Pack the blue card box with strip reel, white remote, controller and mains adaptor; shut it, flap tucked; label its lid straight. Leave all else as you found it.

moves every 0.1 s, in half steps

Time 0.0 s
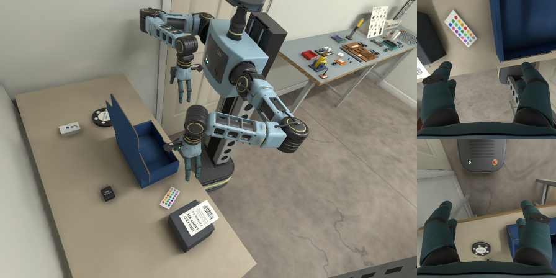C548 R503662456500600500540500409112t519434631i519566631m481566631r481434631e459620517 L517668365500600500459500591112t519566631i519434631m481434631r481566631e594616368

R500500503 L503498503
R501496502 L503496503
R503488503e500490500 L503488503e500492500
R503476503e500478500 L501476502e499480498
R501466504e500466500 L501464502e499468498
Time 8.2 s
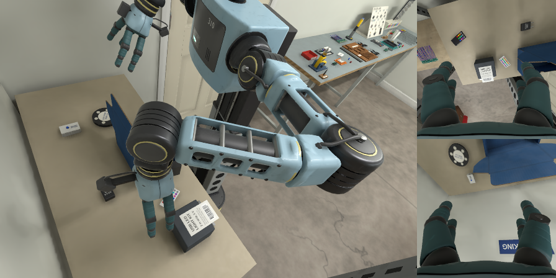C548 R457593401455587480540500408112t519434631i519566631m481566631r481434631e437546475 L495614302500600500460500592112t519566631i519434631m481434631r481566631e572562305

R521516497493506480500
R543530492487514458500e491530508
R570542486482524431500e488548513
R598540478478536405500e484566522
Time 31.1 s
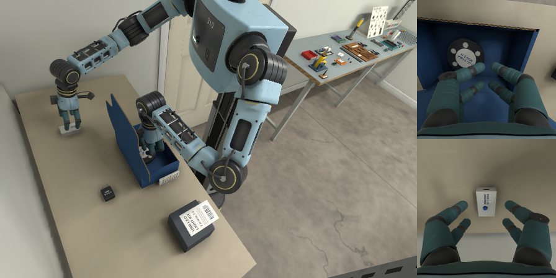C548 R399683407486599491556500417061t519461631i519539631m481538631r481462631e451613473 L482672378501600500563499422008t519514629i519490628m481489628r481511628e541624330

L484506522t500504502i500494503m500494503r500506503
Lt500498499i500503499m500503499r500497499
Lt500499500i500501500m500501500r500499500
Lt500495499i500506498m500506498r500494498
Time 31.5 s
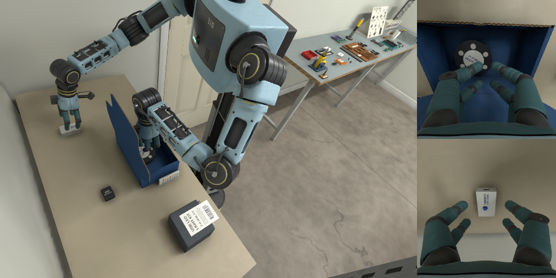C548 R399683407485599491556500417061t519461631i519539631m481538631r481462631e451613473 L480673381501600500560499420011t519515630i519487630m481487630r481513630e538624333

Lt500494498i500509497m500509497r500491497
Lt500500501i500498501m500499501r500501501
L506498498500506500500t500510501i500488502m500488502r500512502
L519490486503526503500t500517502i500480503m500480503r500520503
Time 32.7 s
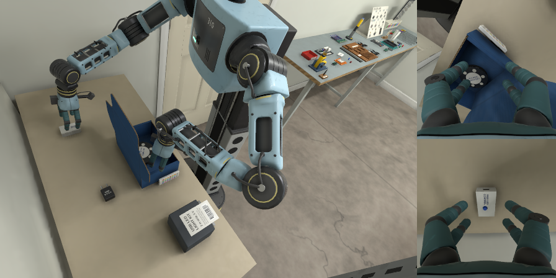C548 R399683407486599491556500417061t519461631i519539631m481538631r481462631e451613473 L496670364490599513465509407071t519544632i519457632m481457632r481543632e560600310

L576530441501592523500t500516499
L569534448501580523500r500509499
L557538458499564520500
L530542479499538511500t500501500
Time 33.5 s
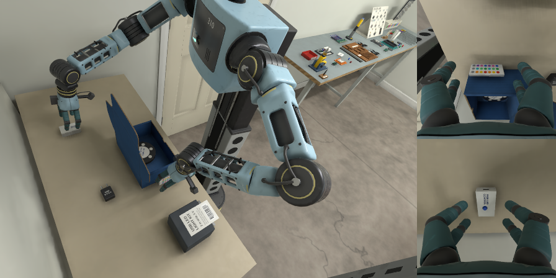C548 R399683407486599491556501417061t519461631i519539631m481538631r481462631e451613473 L509682354485596522419500442104t519560631i519440632m481441632r481560631e570586307

hold
L500502503
L495516507
L492534512
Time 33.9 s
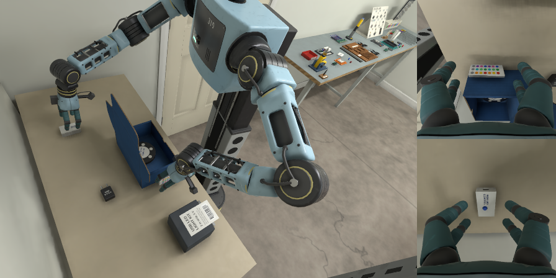C548 R399683407485599491556501417061t519461631i519539631m481538631r481462631e451613473 L509684355485596522419500442104t519560631i519440632m481441632r481560631e570587307

L491544514
L492546512
L494540511
L496534511
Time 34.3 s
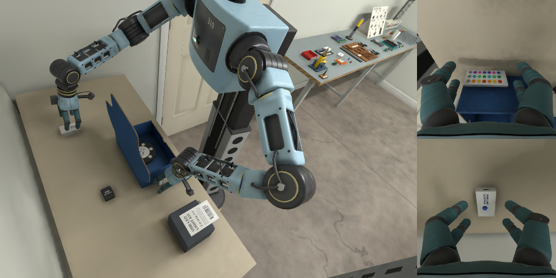C548 R399683407485599491556501417061t519461631i519539631m481538631r481462631e451613473 L507692356485596522419500442104t519560631i519440632m481441632r481560631e567594309

L498522507
hold
hold
Lt500494500i500505500m500505500r500495500
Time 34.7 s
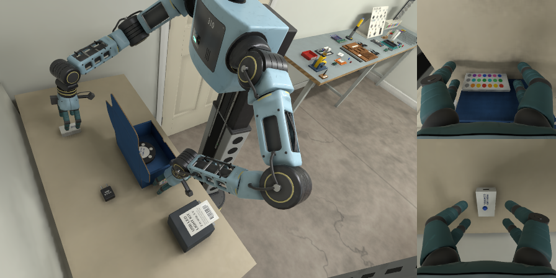C548 R399683407485599491556501417061t519461631i519539631m481538631r481462631e451613473 L507694357485596522419500442104t519560631i519440632m481441632r481560631e567597310

Lt500488500i500511500m500511500r500489500
Lt500488500r500489500
Lt500488500i500510500m500510500r500489500
Lt500495500i500510500m500509500r500490500
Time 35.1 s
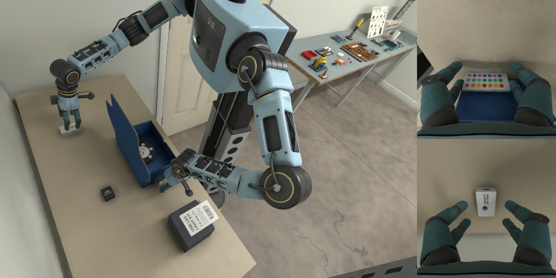C548 R399683407485599491556501417061t519461631i519539631m481538631r481462631e451613473 L507694357485596521419500442078t519546631i519452632m481450632r481549631e567597310

Lt500495500i500503500m500498500r500501500
Li500503500
Lt500499500i500500499m500502500r500498500
Lt500496500i500506500m500509500r500491500
Lt500492499i500512499m500515500r500484500
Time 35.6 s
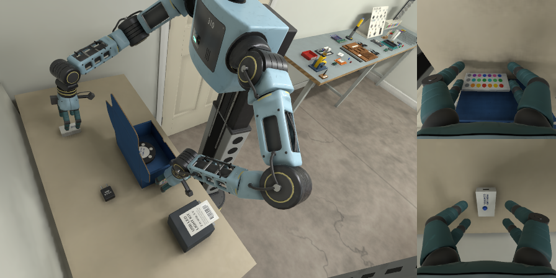C548 R399683407485599491556501417061t519461631i519539631m481538631r481462631e451613473 L507694357485596521419500442070t519543631i519456631m481450631r481549631e567597310

Lt500490499i500515499m500518500r500482500
hold
Lt500506501i500493500m500508500r500493500
Lm500509500r500491500
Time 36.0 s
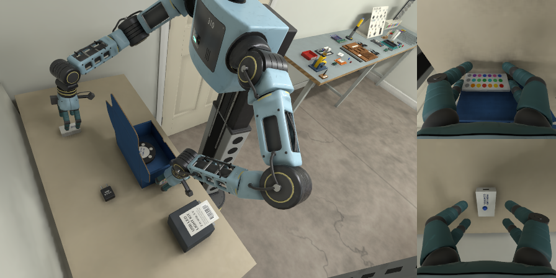C548 R399683407485599491556501417061t519461631i519539631m481538631r481462631e451613473 L507694357485596521419500442050t519535630i519468631m481451631r481548631e567597310

Lm500511500r500490500
Li500495500m500512499r500488500
Lm500514499r500487500
Lm500515499r500486500
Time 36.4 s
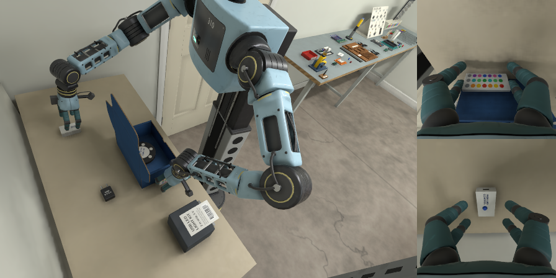C548 R399683407485599491556501417061t519461631i519539631m481538631r481462631e451613473 L507694357485596521419500442067t519542631i519458631m481451631r481549631e567597310

L501494502m500516500r500484500
L501474502496500498500m500517500r500483500
L502450499493500495500m500518500r500482499
L502432499489500494500m500519500r500480499
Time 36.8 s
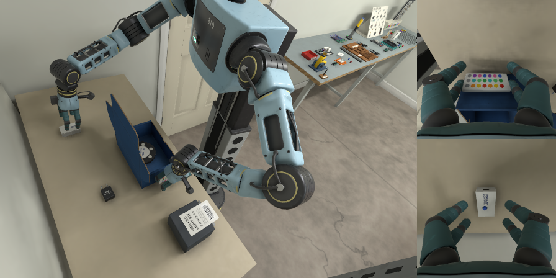C548 R399683407485599491556501417061t519461631i519539631m481538631r481462631e451613473 L507688356486597519419500442068t519542631i519458631m481452630r481549631e567595309

L499422498486500491500m500521500r500479499
L493416504481500485500m500522500r500478499
L485414508474500480500m500523500r500477499
L476422515469500477500m500524499r500476499
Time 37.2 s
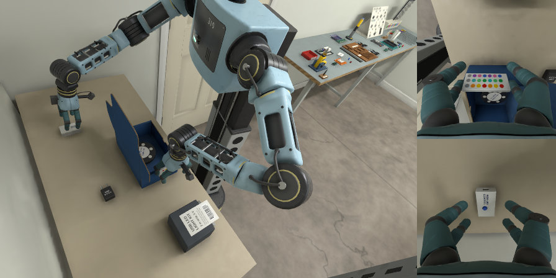C548 R399683407485599491556501417061t519461631i519539631m481538631r481462631e451613473 L505674356495600506419500442068t519542631i519458631m481452631r481548630e565593308

L469434522466500474500m500526499r500475498
L462452533466500474500m500527499r500474498
L453468544463500473500m500528498r500473498
L447484555463500473500m500529498r500472498e351578567
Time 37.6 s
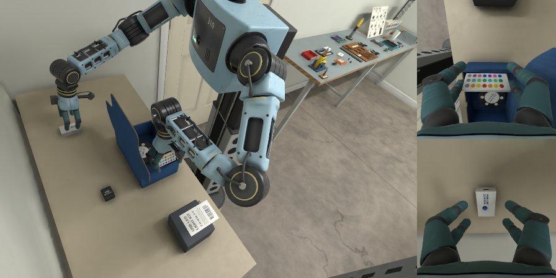C548 R399683407485599491556501417061t519461631i519539631m481538631r481462631e451613473 L500666361509599488419500441068t519542631i519458631m481452631r481548630e549607313

L441496563463502473500m500530497r500470497e336550574
L439506567463502473500m500531497r500469497e329514575
L440516566465502475500m500532497r500468497e330484580
L442526561465500475500m500533496r500467496e345472590
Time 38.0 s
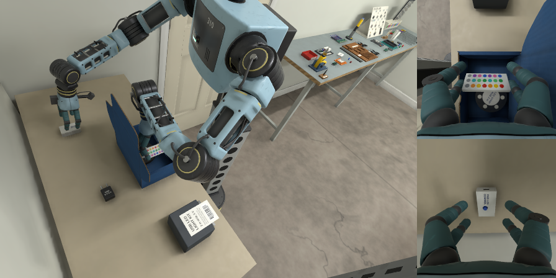C548 R399683407485599491556500417061t519461631i519539631m481538631r481462631e451613473 L488667373527589464419501442068t519542631i519458631m481452631r481548631e519612327

L447536557466500477500m500534496r500466496e371474605
L454540551470500481500m500535496r500465496e404480606
L465538542477500486500m500536495r500464495e431486595
L480524526488500492500m500537495r500463495e462492560
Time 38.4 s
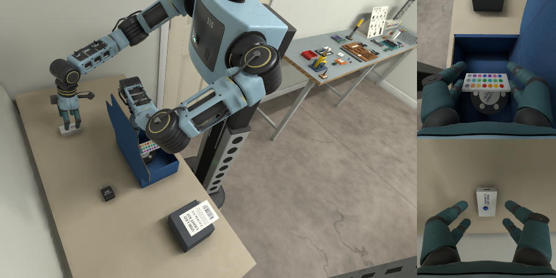C548 R399683407486599491556500417061t519461631i519539631m481538631r481462631e451613473 L480674381537577448419500442068t519542631i519458631m481452631r481548631e500609346

Lm500538495r500462495
Lm500539494r500461494
L502500499m500540494r500460494
Lm500541493r500459493
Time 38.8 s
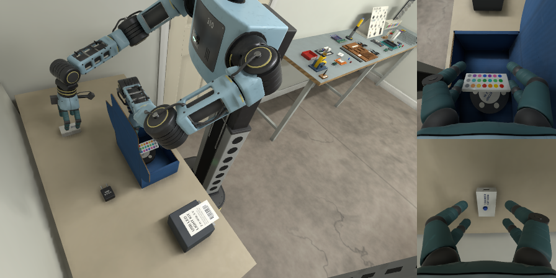C548 R399683407486599491556500417061t519461631i519539631m481538631r481462631e451613473 L480675382538577448419500442068t519542631i519458631m481452631r481548631e498608350

Lm500542493r500458493
Lm500543492r500457492
Lm500544492r500456492
L504500499m500545491r500455491
hold
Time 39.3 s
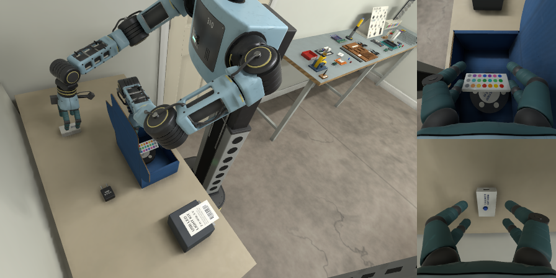C548 R399683407486599491556500417061t519461631i519539631m481538631r481462631e451613473 L480675382538577448419500442068t519542631i519458631m481452631r481548631e498608349

Lm500546491r500454491
Lm500547491
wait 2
L503524497497500500500e495498512
L505548496496500498500e491498524
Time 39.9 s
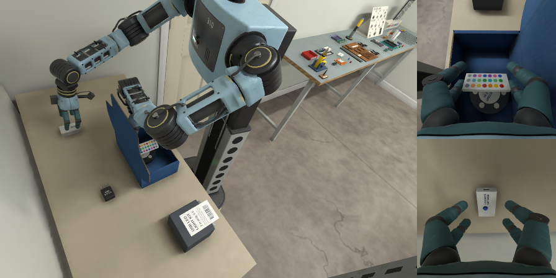C548 R399683407486599491556500417061t519461631i519539631m481538631r481462631e451613473 L480676382538577448419500442068t519542631i519458631m481452631r481548631e498608350

L505564496495500497500e488500535
L503564497e489502536
L501550502e494504532
L498532504t500508500i500492500m500540495r500460495
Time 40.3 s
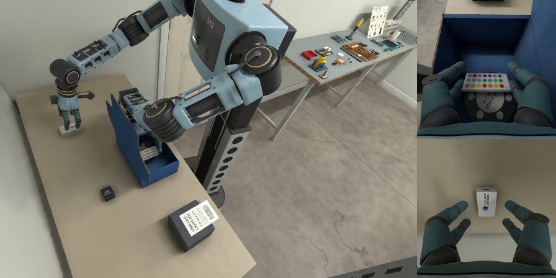C548 R399683407486599491556500417061t519461631i519539631m481538631r481462631e451613473 L480687381539574446419500442068t519542631i519458631m481452631r481548631e497609356

L498516504t500514500i500486500m500534499r500466499
Lm500533500r500467500
Lm500531500r500468501
Lm500530500r500470500
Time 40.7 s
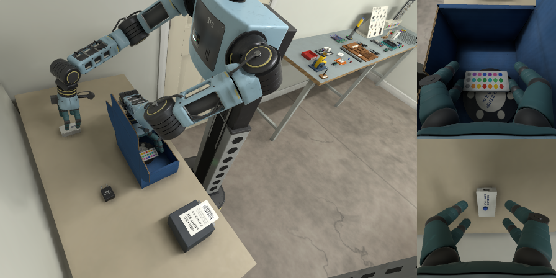C548 R399683407486599491556500417061t519461631i519539631m481538631r481462631e451613473 L480689382539575446419500442094t519555632i519446631m481452633r481548633e496609358

Lm500528500r500471500
Lm500527499r500473499
Lm500525499r500475500
Lm500524499r500476500
Lm500522499r500478500
Lm500521499r500479500
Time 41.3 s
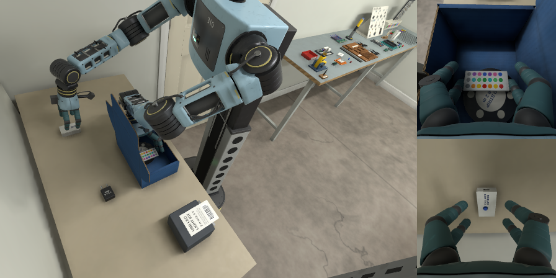C548 R399683407486598491556500417061t519461631i519539631m481538631r481462631e451613473 L480689382538575446419499442095t519556631i519444631m481452633r481548633e496609358

Lm500519499r500481500
Lt500504500i500496500m500514501r500486501
Lm500512501r500488501
Lm500510501r500491501
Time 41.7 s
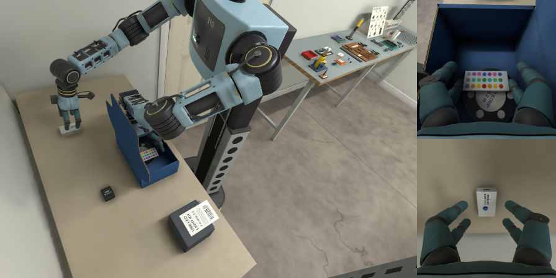C548 R399683407486599491556500417061t519461631i519539631m481538631r481462631e451613473 L480689382538575446419499442103t519560631i519441631m481451633r481548633e496609358

Lm500508501r500493501
Lm500506501r500495501
Lm500504501r500497501
Lm500503501r500499500
Lm500501501r500501500
Lm500499500r500503499
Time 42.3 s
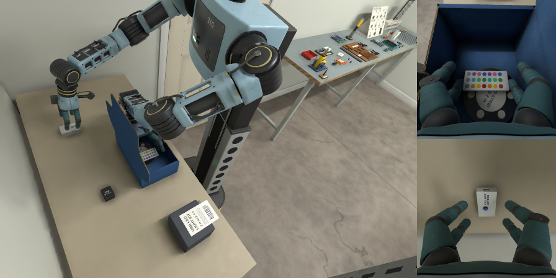C548 R399683407486598491556500417061t519461631i519539631m481538631r481462631e451613473 L480689382538575446419499442103t519560631i519440631m481450633r481549634e497609358

Lm500498500r500505499
Lt500504500i500496500m500492499r500511499
Lm500489499r500512499
Lm500490498r500512498
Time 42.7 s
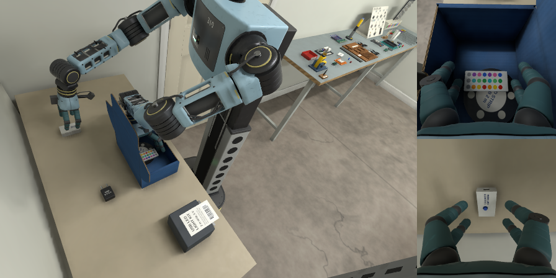C548 R399683407486599491556500417061t519461631i519539631m481538631r481462631e451613473 L480689382539575446419500442109t519563631i519438631m481443633r481558633e497609358

Lm500493498r500506499
hold
hold
R499522498 L503468500
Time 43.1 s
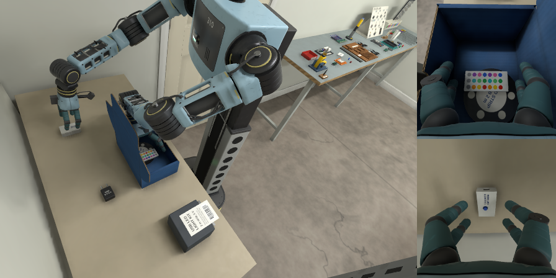C548 R399683407486599491556500417061t519461631i519539631m481538631r481462631e451613473 L480689382539575446419500442111t519564631i519436631m481437631r481564632e497609358

R497546497 L503434500t500499500i500501500r500499500e476458470
R496556495 L503392500503500503500t500497501i500507502m500506502r500495502e459416453
R496550495t500506500i500494500m500494500r500506500 L508362501505500503500t500496500i500505500m500505500r500496500e451378447
R497530497t500512500i500488500m500488500r500512500 L520344504512498508500i500504500e459358441
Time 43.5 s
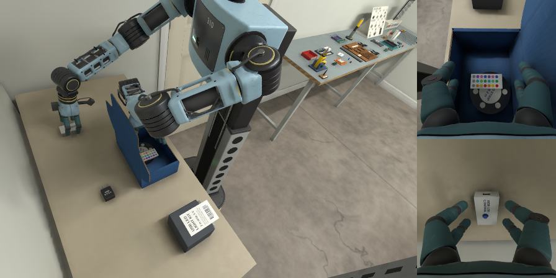C548 R398692407486599491556500417060t519462631i519538631m481538631r481462631e452614468 L480673382537577447418499442105t519561632i519440632m481440632r481561632e491597350

R502514499t500512500i500488500 L532340509518498511500t500492499i500508499m500508499r500493499e476350439
Rt500512500i500488500m500488500r500512500 L545340511522498516500t500490499i500509499m500509499r500491499e500366431
Rt500502499i500497499m500496499r500504499 L550340509526498517500t500489499i500511499m500511499r500490499e523388424
Rt500504499i500493498m500492498r500507498 L543344497531498520500t500489500i500511500m500511500r500490499e550408408
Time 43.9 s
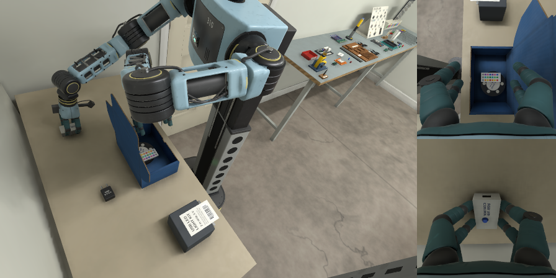C548 R397694407486599491556500417039t519473631i519528632m481528632r481473632e453614466 L486645385529586458419499442085t519551631i519449631m481449631r481552631e489572338

Rt500507498i500486496m500486496r500513496 L527350479534498523500t500488500i500512500m500512500r500489500e572416400
Rt500510497i500484495m500484495r500516495 L493370450537496527500t500487500i500513500m500513500r500488500
Ri500485496 L460394421537496527500t500495500i500505500m500505500r500488500
L427424399535498525500t500495500i500505500m500505500r500495500
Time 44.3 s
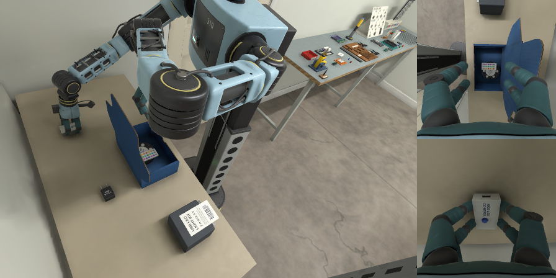C548 R397694407486599491556500417037t519474630i519527631m481527631r481474631e453614466 L485621378514597480420499440059t519537631i519462631m481462631r481540631e505560318

Rt500509498 L407450388531498523500i500503500m500503500r500495500
L396474384526498520500t500496500i500505500m500505500r500497500
L390494384520498517500t500499500i500501500m500501500r500499500e553514472
L389516385511500512500i500501500m500501500r500499500e516514491
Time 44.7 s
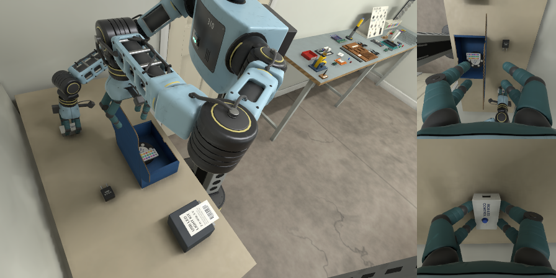C548 R397694406485599491556501417037t519474630i519527631m481527631r481474631e453614466 L467615358503600499420501440053t519534631i519465631m481465631r481536631e522562308

L394536388504500507500e491518502
L413568401e480530507
L436598418e478538508
L469628447e487548506
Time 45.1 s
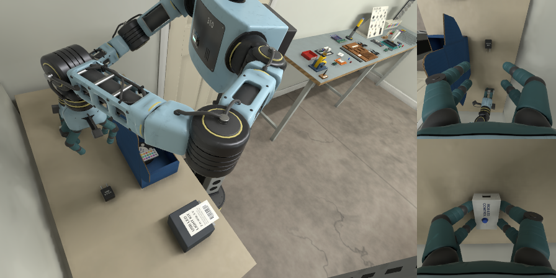C548 R397694406485599491556500417037t519474630i519527631m481527631r481474631e453614466 L451623342501600501420502440054t519535631i519465631m481465631r481536631e519566308

L498648470e495554504
L516656491
L524658503
L524656509
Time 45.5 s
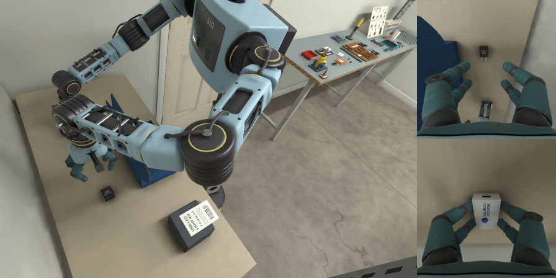C548 R397694406485599491556501417037t519474630i519527631m481527631r481474631e453614466 L451653337501600501420501440054t519535631i519465631m481465631r481535631e519576309

L521648508
L514628507
L510606505e483544523
L505582503
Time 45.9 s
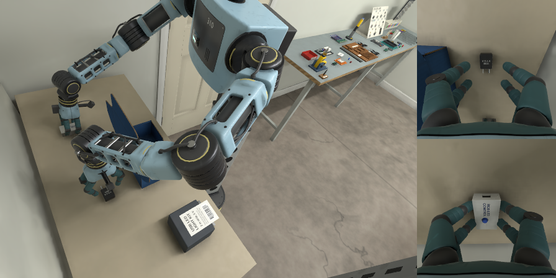C548 R397694406485599491556500417037t519474630i519527631m481527631r481474631e453614466 L453677338501600501420501440054t519535631i519465631m481465631r481535631e517587313

L504560502
L501534502
L501514502
hold
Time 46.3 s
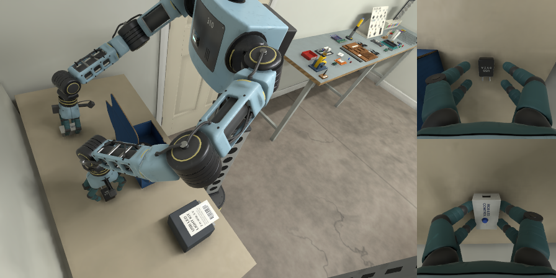C548 R397694406485599491556500417037t519474630i519527631m481527631r481474631e453614466 L453685338500600500420500440054t519535631i519465631m481465631r481535631e515590315

hold
R503474503
R508454506500498500500
R519448518502488499500
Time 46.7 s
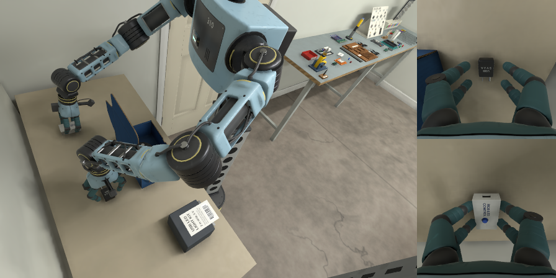C548 R398691407485598491556501417037t519474630i519527631m481527631r481474631e452614469 L453685338500600500420500440054t519535631i519465631m481465631r481535631e515590315

R536456532502474499500
R566460551503458497500
R595460563505444496500
R619458566506432495500
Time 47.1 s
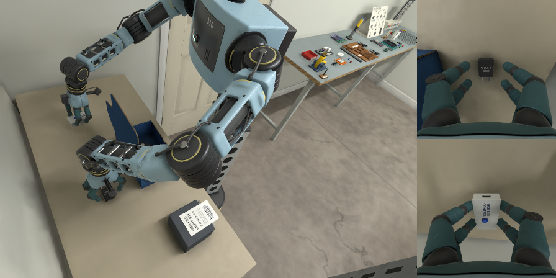C548 R408683414488599489573502432037t519474630i519527631m481527631r481474631e453615485 L453685338500600500420500440054t519535631i519465631m481465631r481535631e515590315

R633456561506424495500
R640456547505418496500
R644458531503414495500
R647460507500412494500
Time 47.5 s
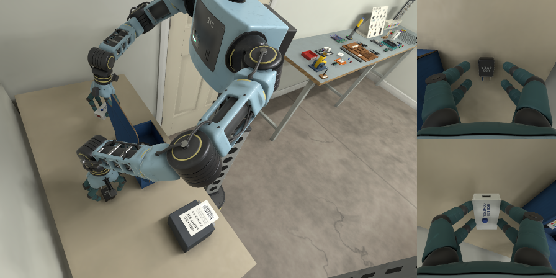C548 R432675422495599488597502474037t519474630i519527631m481527631r481474631e456612502 L453685338500600500420500440054t519535631i519465631m481465631r481535631e515590315

R647464483500412494500
R639472452498414494500
R627480426496416495500
R610492404495424497500
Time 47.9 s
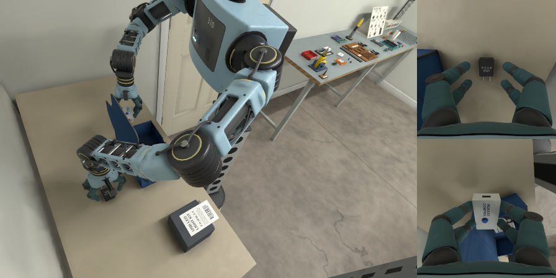C548 R457670415504599487596500527037t519474630i519527631m481527631r481474631e455613499 L453685338500600500420500440054t519535631i519465631m481465631r481535631e515590315

R589500395495436497500
R567504407496454498500
R547504429496468498500
R527502461
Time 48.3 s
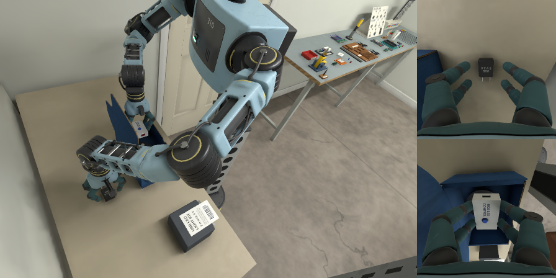C548 R469670399509599487584500555037t519474630i519527631m481527631r481474631e455617481 L453685338500600500420500440054t519535631i519465631m481465631r481535631e515590315

R511500485497494500500
hold
hold
hold
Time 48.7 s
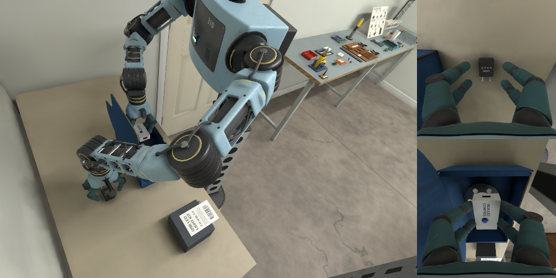C548 R471670396510599486581500559037t519474630i519527631m481527631r481474631e455617479 L453685338500600500420500440054t519535631i519465631m481465631r481535631e515590315

R500528503
R500558503
R500582503
R500584503
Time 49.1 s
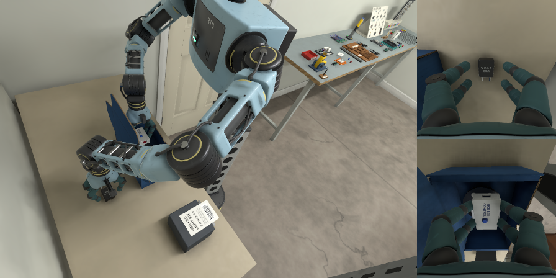C548 R470679396510599486581500559037t519474630i519527631m481527631r481474631e457619479 L453685338500600500420500440054t519535631i519465631m481465631r481535631e515590315

R500572503
R500552503t500507498i500489497m500488497r500511497
R501528502t500502499i500496499m500496499r500504499
Rt500499500i500501500m500501500r500499500
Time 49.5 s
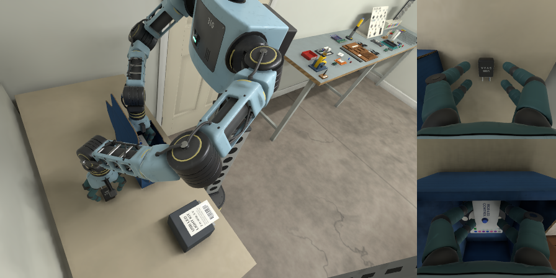C548 R470689396510599486581500558037t519473630i519527631m481527631r481473631e459621479 L453685338500600500420500440054t519535631i519465631m481465631r481535631e515590315

Rt500497500i500503500m500503500r500497500
Rt500496500i500504500m500504500r500496500
hold
Ri500503500m500503500r500497500
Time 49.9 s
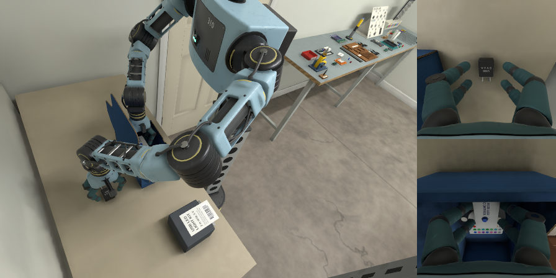C548 R470690396510599486581500558045t519469630i519531631m481531631r481469631e459621479 L453685338500600500420500440054t519535631i519465631m481465631r481535631e515590315

Rt500498500
Rt500498501m500502500r500498500
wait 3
R501472502 L497522508
R501444502 L492546512
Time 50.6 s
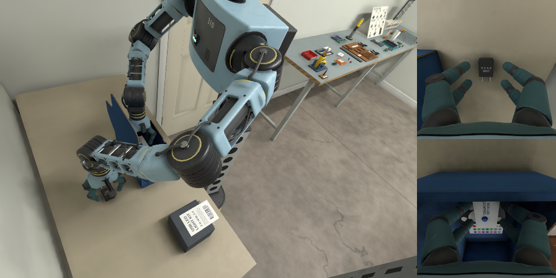C548 R470688396510599486581500558049t519467631i519532631m481533631r481467631e459621479 L453686338500600500420500440054t519535631i519465631m481465631r481535631e515591316

R500424503 L492558512
R500420506500502500500 L497552508t500494500i500506500m500506500r500494500
R492432521503508500500 L500534506t500488500i500512500m500512500r500488500
R483446541506518500500 Lt500488500i500512500m500512500r500488500
